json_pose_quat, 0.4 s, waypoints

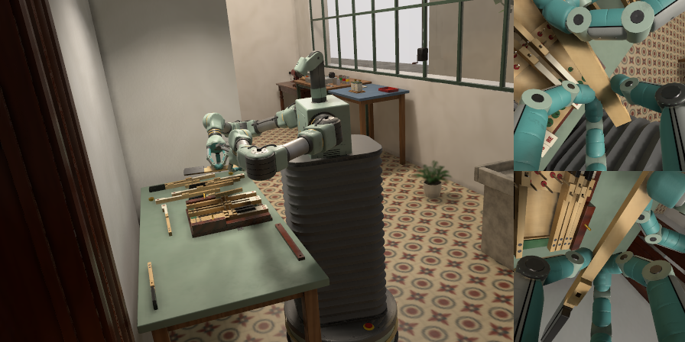R 482 -3 228, -1 70 -71, 0 71 70, 6, tips 0 -15 146, 5 7 143, -6 7 143. L 400 5 222, 10 -73 -67, 2 -67 74, 13, tips 0 21 146, 6 -10 142, -6 -10 142. Base. Camera 395 1760 771, -4 -95 -31, -99 8 -12
{"right": {"position": [0.482, -0.003, 0.228], "rotation": [0.004, 0.004, -0.925, -0.380], "gripper": 0.006, "thumb": [0.000, -0.015, 0.146], "index": [0.005, 0.007, 0.143], "middle": [-0.006, 0.007, 0.143]}, "left": {"position": [0.400, 0.005, 0.222], "rotation": [0.402, 0.914, 0.028, 0.041], "gripper": 0.013, "thumb": [0.000, 0.021, 0.146], "index": [0.006, -0.010, 0.142], "middle": [-0.006, -0.010, 0.142]}, "base": [0.000, 0.000, 0.000]}

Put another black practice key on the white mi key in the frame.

{"right": {"position": [0.482, -0.003, 0.229], "rotation": [0.004, 0.003, -0.925, -0.381], "gripper": 0.004, "thumb": [0.000, 0.006, 0.135], "index": [-0.011, -0.006, 0.130], "middle": [0.010, -0.006, 0.130]}, "left": {"gripper": 0.033, "thumb": [0.000, 0.029, 0.146], "index": [0.020, -0.014, 0.145], "middle": [-0.019, -0.014, 0.145]}, "base": [0.000, 0.000, 0.001]}
